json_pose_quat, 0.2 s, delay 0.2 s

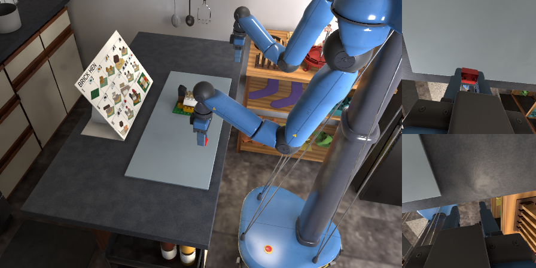R 383 -481 999, 0 -1 -100, 0 -100 1, 41. L 452 126 998, 0 1 -100, -8 -100 -1, 30. Base. Camera 310 1002 1910, 12 -70 -71, -98 -19 2
{"right": {"position": [0.383, -0.481, 0.999], "rotation": [0.003, 1.000, 0.001, -0.001], "gripper": 0.041}, "left": {"position": [0.452, 0.126, 0.998], "rotation": [0.003, -0.999, 0.040, 0.002], "gripper": 0.030}, "base": [0.000, 0.000, 0.000]}

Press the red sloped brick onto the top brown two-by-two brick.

{"left": {"position": [0.469, 0.027, 1.011], "rotation": [-0.002, -1.000, 0.031, 0.000], "gripper": 0.000}}
